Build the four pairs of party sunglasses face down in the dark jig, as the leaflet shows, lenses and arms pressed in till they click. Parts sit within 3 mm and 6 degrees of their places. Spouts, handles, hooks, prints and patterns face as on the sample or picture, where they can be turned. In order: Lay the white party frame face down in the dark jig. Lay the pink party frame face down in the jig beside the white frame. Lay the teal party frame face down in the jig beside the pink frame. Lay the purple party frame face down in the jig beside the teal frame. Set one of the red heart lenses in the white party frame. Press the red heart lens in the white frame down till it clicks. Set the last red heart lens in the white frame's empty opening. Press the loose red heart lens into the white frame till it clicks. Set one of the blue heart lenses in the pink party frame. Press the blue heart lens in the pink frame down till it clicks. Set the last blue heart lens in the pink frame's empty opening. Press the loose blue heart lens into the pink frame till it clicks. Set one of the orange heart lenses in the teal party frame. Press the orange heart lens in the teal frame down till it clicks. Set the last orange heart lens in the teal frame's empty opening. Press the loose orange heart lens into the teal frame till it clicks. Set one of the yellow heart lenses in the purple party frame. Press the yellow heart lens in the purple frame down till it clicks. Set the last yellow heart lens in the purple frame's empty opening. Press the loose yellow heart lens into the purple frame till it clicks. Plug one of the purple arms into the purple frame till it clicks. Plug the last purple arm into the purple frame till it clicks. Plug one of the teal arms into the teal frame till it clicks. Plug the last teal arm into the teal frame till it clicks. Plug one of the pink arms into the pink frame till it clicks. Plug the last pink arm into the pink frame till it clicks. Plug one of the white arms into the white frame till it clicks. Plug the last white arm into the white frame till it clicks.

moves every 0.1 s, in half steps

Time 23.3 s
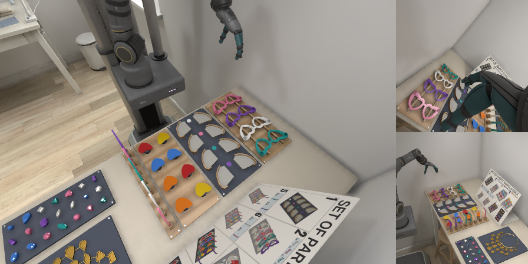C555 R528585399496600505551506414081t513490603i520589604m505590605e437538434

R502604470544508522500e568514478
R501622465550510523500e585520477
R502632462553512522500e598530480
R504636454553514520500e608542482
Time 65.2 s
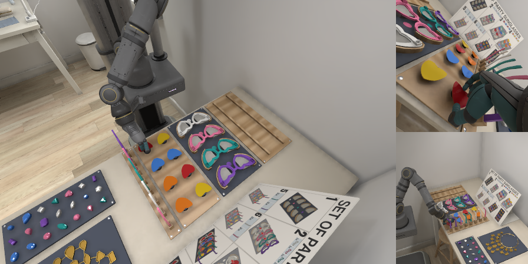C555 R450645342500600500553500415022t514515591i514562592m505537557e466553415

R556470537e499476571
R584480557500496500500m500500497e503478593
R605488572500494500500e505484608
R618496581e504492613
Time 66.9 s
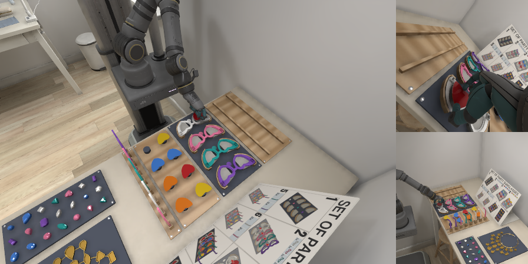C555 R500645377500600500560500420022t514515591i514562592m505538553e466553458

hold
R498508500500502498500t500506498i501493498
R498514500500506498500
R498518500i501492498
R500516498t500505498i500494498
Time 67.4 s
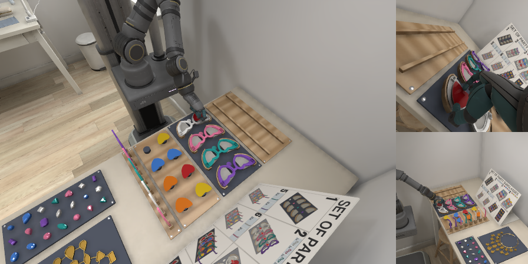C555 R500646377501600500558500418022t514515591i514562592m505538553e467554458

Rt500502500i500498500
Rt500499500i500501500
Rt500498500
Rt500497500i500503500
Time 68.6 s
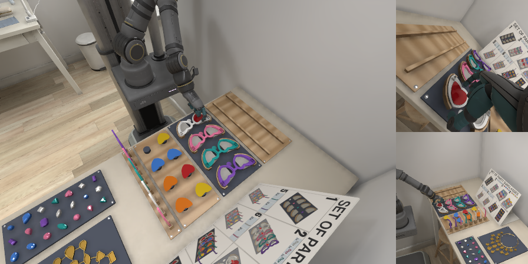C555 R499643379497600506559506419045t513501599i513580600m505537560e463552459

R472484533515498514500
R482492519510498508500m500500501
hold
hold
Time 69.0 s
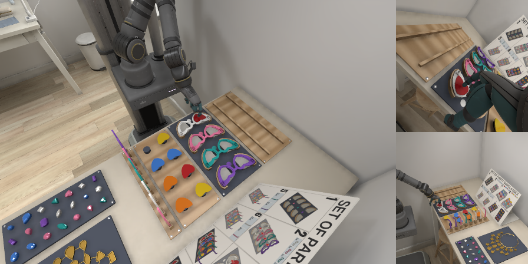C555 R495641384491599512559515421047t513499602i513580603m505537562e462553462

hold
hold
R500508498
R501514496500502500500
R501520496
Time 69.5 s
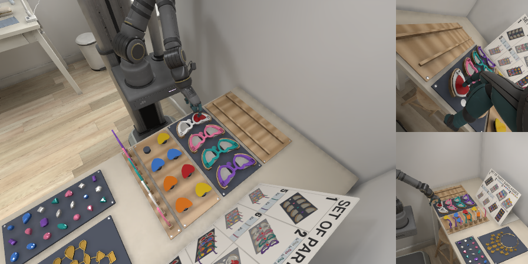C555 R495642384491599513559516421047t513499602i513580603m505537562e462553462

R500520498
R500522500
R498526500
R498526502
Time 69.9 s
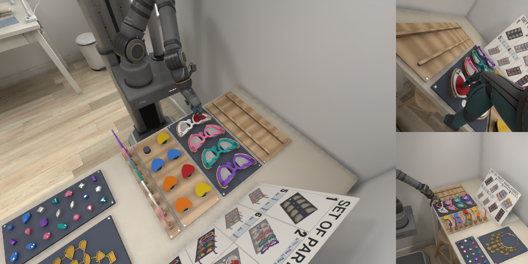C555 R495643383492599511559513420046t513499602i512578602m505537562e462552460

hold
Ri501503501
Ri501504501
Ri501504502
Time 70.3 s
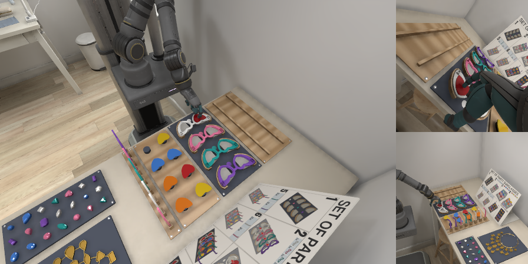C555 R495644383494599510559511420046t513499602i512577602m505537562e462551460

Ri501505502
R498518502
R498504502i501506501
R497490497t500502498i501501497
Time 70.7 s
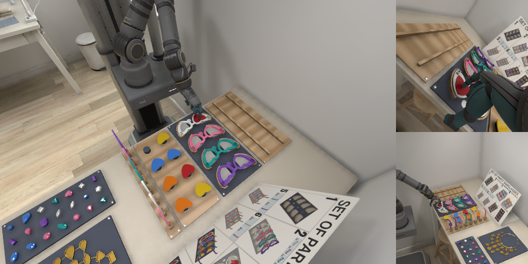C555 R495643383493599510559512420046t513499602i512578604m505537562e461551460

R495486474505500505500t500507493i500494490
R494484443502500500500t500512489i500490488
R488486405498500498500t500509494i500494496
R488492377495500495500t500504499i500498501m500500499e532486390
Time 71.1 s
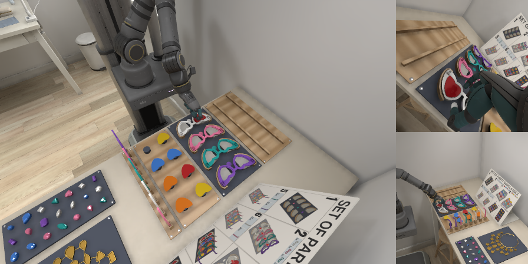C555 R494641374492599511559513420031t513510593i513570594m505537562e464551455

R485496360493500494500t500499498i500498498m500500501e538498381
R485498353491500494500t500501497i500498496e540512382
R483500351491500494500m500500501e539524384
R483500349491500494500t500500499i500502500e537536385
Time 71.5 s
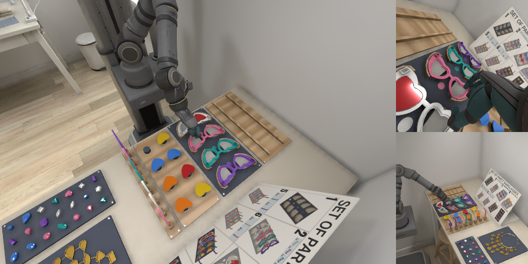C555 R493641352495600507559508420029t513510591i513568592m505537563e470552437

R483500349491500494500t500504499i500498499m500500499e533544386
R483502351491500494500t500502500i500499500e526550387
R483506361491500494500t500501499e519554394
R485512378493500494500
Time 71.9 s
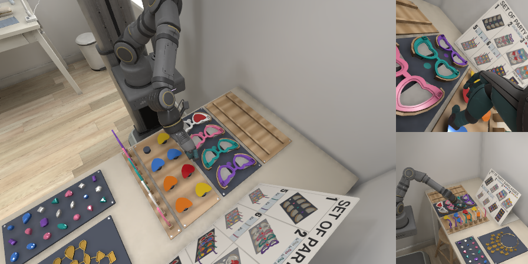C555 R491642329498600503560503420027t513512591i513567592m505537562e475559419

R489518408495500495500
R491520437495502495500
R495516466
hold
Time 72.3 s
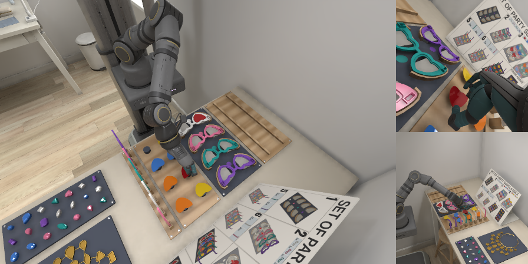C555 R490644319500600501560500420028t513512590i513567592m505537562e476565409

R499504494498500500500
hold
hold
hold
R498506500
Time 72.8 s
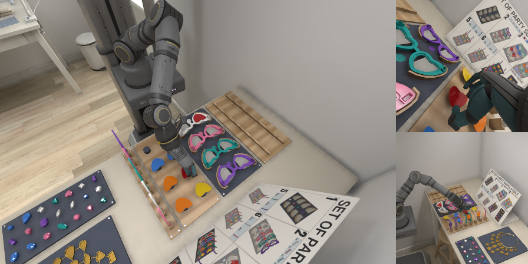C555 R490645318500600500560500420028t513512590i513567592m505537562e476566408

R498514500
R498518500
R500516500
R500510500
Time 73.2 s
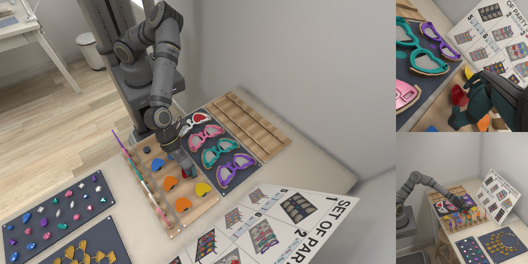C555 R490647318500600500560500420028t513512590i513567592m505537562e476566408

hold
hold
Rt500502500i500497500
Rt501504500i501495500
Ri501495500
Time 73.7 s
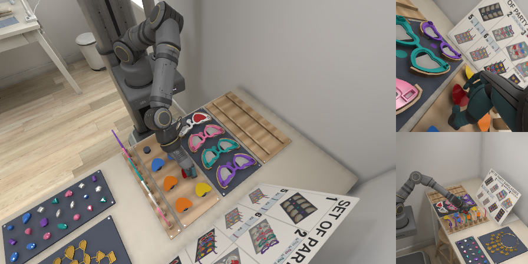C555 R490648318500600500560500420025t513513590i513565592m505537562e476567407

Rt501504500i501495500
Rt500503500i500495500
Rt499500500i500499499
Ri500497499
